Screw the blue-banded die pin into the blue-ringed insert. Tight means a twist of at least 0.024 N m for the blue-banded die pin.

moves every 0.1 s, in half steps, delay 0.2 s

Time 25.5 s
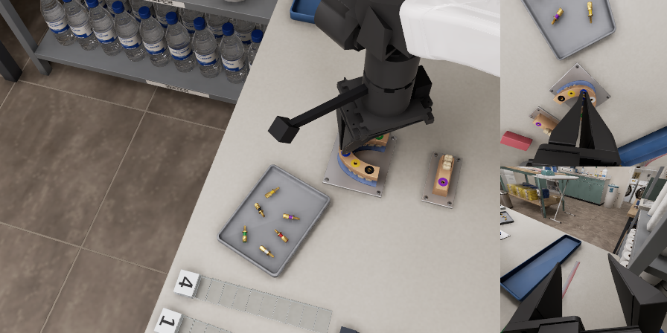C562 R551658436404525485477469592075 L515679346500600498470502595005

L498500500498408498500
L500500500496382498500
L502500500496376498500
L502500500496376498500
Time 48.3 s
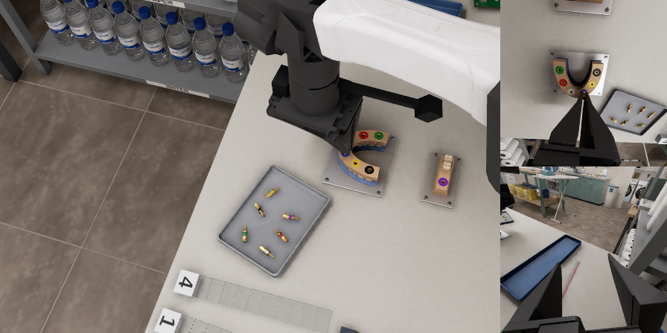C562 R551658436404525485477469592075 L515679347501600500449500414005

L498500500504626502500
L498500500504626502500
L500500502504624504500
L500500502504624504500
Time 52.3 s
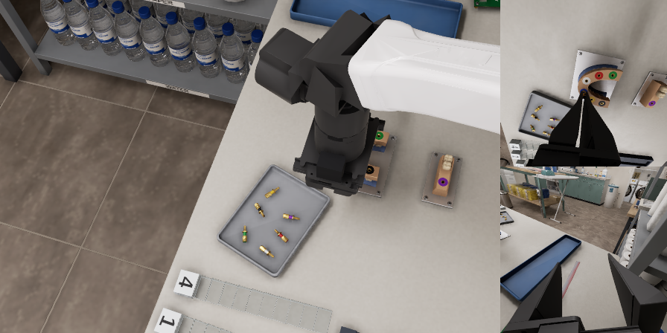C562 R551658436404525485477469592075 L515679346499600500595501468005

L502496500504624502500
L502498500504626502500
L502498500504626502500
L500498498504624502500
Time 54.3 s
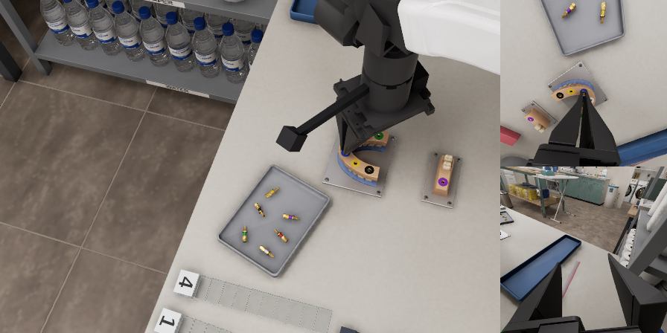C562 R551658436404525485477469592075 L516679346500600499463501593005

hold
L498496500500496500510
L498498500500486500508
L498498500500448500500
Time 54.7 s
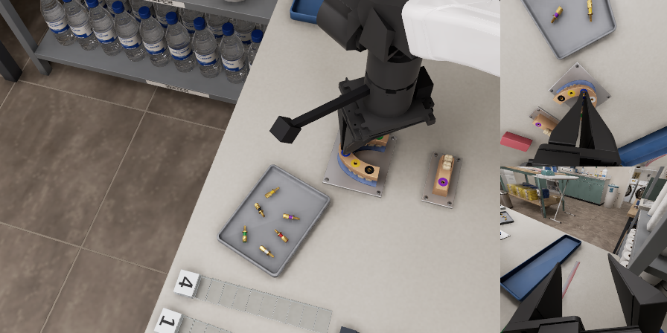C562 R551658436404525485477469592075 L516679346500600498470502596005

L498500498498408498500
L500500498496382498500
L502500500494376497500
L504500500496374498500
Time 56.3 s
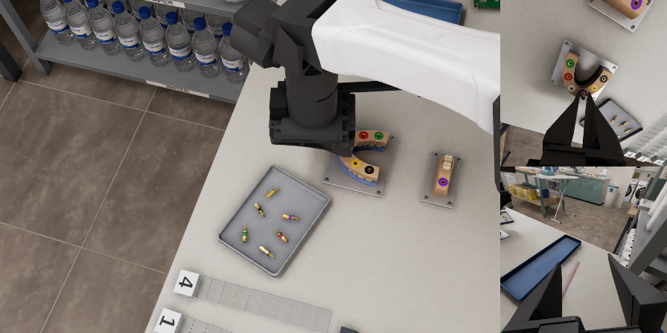C562 R551658436404525485477469592075 L515679346500600500505500400013

L500498500500478500500
L500498498502542502500
L500498498502590502500
L500498498504616502500
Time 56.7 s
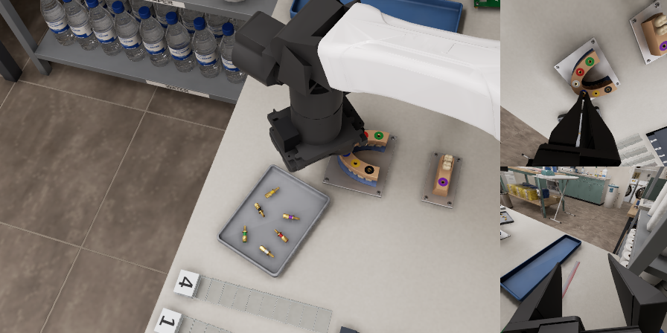C562 R551658436404525485477469592075 L515679347500600500542500409005

L498498498504624502500
L498498498504626502500
L498498500504628502500
L498498500504626504500
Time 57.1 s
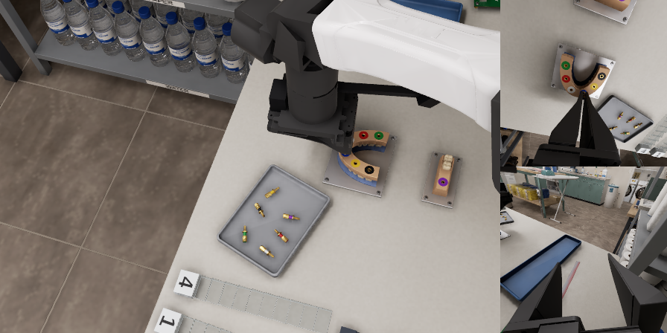C562 R551658436404525485477469592075 L515679347501600500480501402005

L498498502504626504500
L500500502504626502500
L500500500504626502500
L500500500504626502500
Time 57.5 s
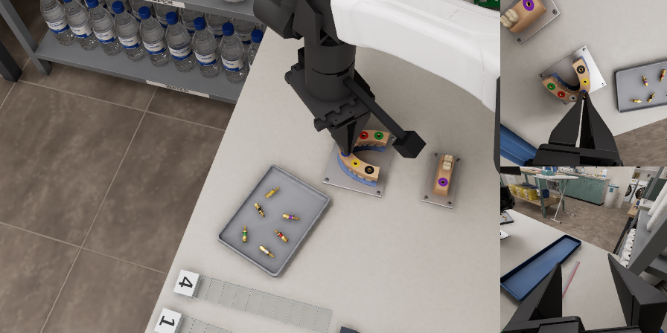C562 R551658436404525485477469592075 L516679346501600499409501459005

L500500500504626502500
L500500502504626502500
L498500502504628502500
L498500500504626502500
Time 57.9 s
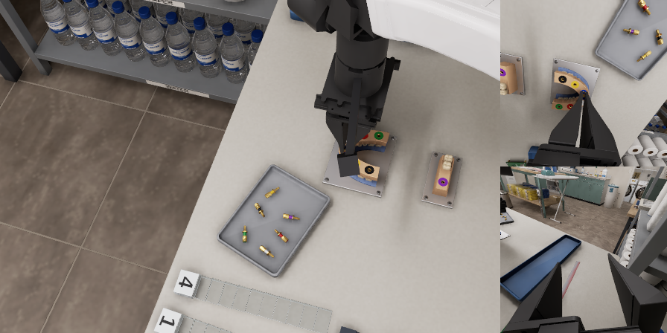C562 R551658436404525485477469592075 L516679346501600499404501528005

L500500500504620502500
L502498502504582502500
hold
L500498500500512500500
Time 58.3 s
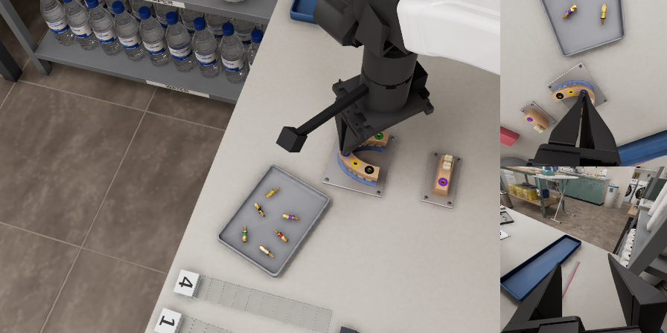C562 R551658436404525485477469592075 L515679346500600499462501592005

hold
hold
L500498502500502500516
hold
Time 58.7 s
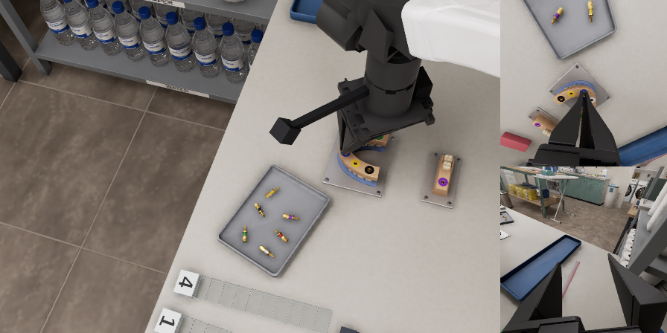C562 R551658436404525485477469592075 L515679346500600499470501595005

hold
hold
L502496500500502500510
L502480496
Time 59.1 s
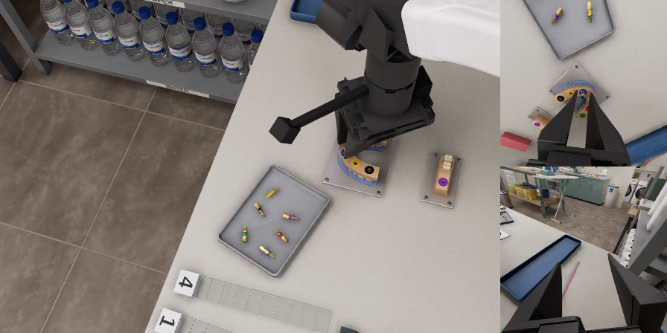C562 R551658436404525485477469592075 L515679346500600499470501595021

L503460494502500502500
L507448495509490509500
L509444491516478516500
L514440485526466523500
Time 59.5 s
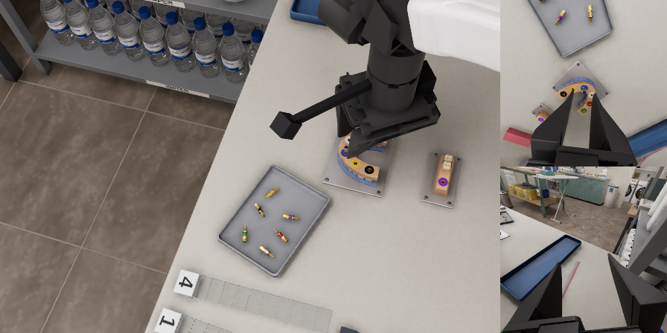C562 R551658436404525485477469592075 L516674345499600500469500595031

L518436482535458526500
L520442480541454527500
L518452482544454523500
L513468487540460518500
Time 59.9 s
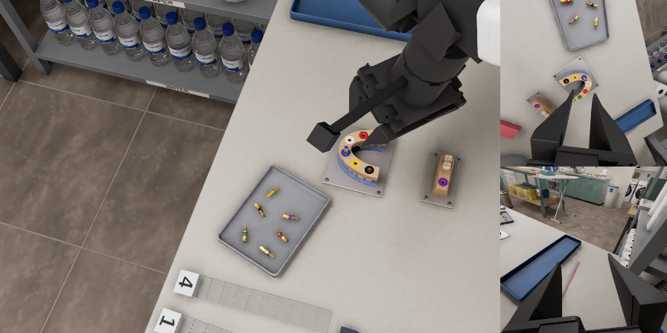C562 R551658436404525485477469592075 L519663343482597517451476584031

L507482493535470514500
L502492496521482506500
hold
hold
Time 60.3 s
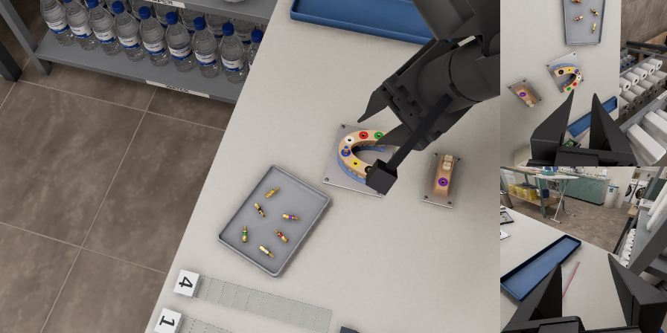C562 R551658436404525485477469592075 L521657341465587534438451561031

hold
hold
hold
hold
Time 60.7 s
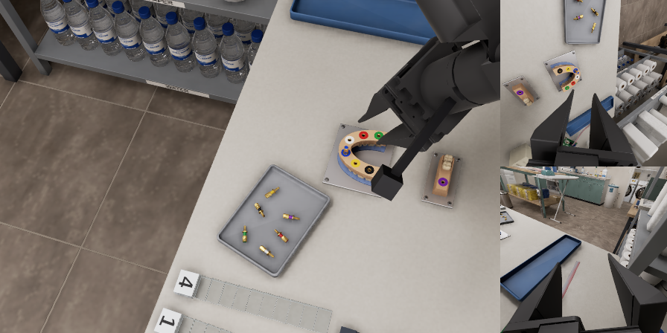C562 R551658436404525485477469592075 L521657341464586535437450559031

hold
hold
hold
hold
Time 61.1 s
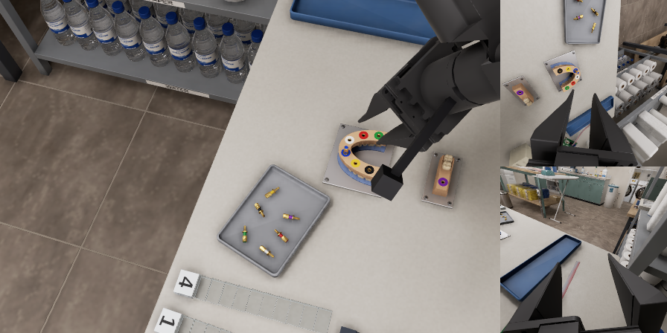C562 R551658436404525485477469592075 L521657341464586535437450559031

done
